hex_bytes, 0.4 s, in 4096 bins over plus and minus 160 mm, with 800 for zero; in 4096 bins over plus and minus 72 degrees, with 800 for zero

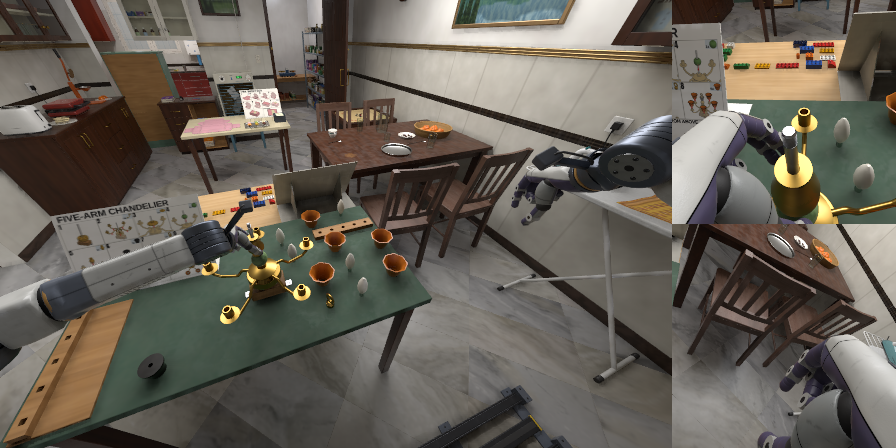R 417 300 406, 2 100 9, 17 -9 98, 26, tips 15 18 124, 15 76 125, 7 43 74, -10 40 66, -21 39 59. L -248 472 470, 36 86 35, 70 0 -72, 60, tips 15 -9 124, 24 -84 126, 6 -84 125, -10 -41 65, -21 -40 59. Base. Head 0 40. Camera 1478, 0 64 77, 100 0 0

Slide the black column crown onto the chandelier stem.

800800800800800800B8D8008008008008008008008008008008008008008008007A280254C7FD7FC7FD3637FF86280080179F8008017978008008008007FA80E80B800800800800800
